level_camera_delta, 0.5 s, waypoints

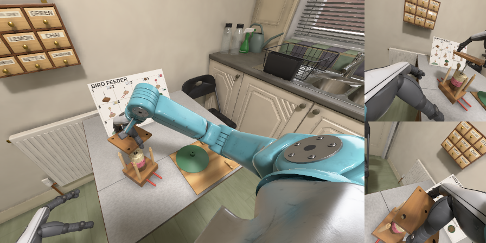R -191 397 370, -1 100 3, -82 -2 57, 96, tips 15 -15 121, 20 108 123, 4 107 124. L -294 474 165, 58 57 58, 71 0 -71, 96, tips 15 12 123, 21 -106 124, 4 -106 125. Base. Head -45 41. Camera 1369, 0 65 76, 100 0 0

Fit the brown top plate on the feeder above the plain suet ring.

R501517499502498499497t498506502i500486505m501497501 L500500500 E500500
